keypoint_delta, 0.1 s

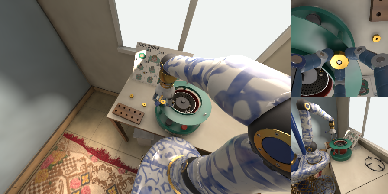R 92 508 310, 2 100 -1, -53 1 85, 23, tips 0 -19 146, 17 8 146, -17 10 146. Base. Camera 1515, 0 83 56, 100 1 0

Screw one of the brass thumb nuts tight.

R501498501480501509520500492t500512495i482495492m514489492 B500500500
